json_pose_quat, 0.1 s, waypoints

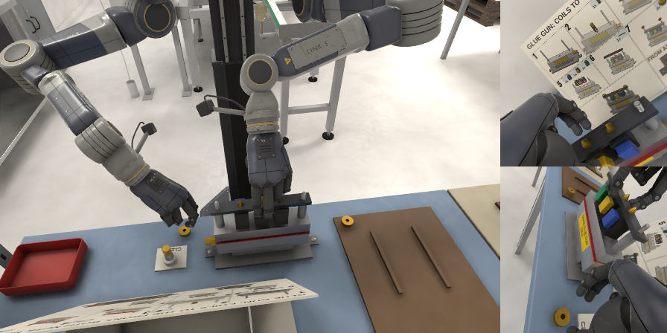R 470 -183 922, 0 0 -100, 47 88 0, 39, tips 15 19 124, 23 73 125, 6 74 126, -10 40 66, -21 40 59. L 531 -1 1016, 4 -1 -100, -100 1 -4, 40, tips 15 -19 124, 24 -74 125, 6 -74 125, -10 -40 66, -21 -39 59. Base. Camera 920 -44 1483, -72 5 -69, 11 99 -4
{"right": {"position": [0.470, -0.183, 0.922], "rotation": [0.003, -0.240, -0.971, -0.002], "gripper": 0.039, "thumb": [0.015, 0.019, 0.124], "index": [0.023, 0.073, 0.125], "middle": [0.006, 0.074, 0.126], "ring": [-0.010, 0.040, 0.066], "little": [-0.021, 0.040, 0.059]}, "left": {"position": [0.531, -0.001, 1.016], "rotation": [0.014, -0.704, 0.709, -0.018], "gripper": 0.040, "thumb": [0.015, -0.019, 0.124], "index": [0.024, -0.074, 0.125], "middle": [0.006, -0.074, 0.125], "ring": [-0.010, -0.040, 0.066], "little": [-0.021, -0.039, 0.059]}, "base": [0.000, 0.000, 0.000]}

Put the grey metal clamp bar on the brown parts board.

{"right": {"position": [0.470, -0.184, 0.922], "gripper": 0.041, "thumb": [0.015, 0.019, 0.125], "index": [0.024, 0.073, 0.126], "middle": [0.006, 0.074, 0.125], "little": [-0.021, 0.040, 0.058]}, "left": {"position": [0.531, 0.000, 1.016], "rotation": [0.013, -0.708, 0.706, -0.012], "gripper": 0.029, "thumb": [0.015, -0.024, 0.124], "index": [0.024, -0.069, 0.125], "middle": [0.006, -0.069, 0.125], "ring": [-0.010, -0.039, 0.065], "little": [-0.022, -0.040, 0.058]}}
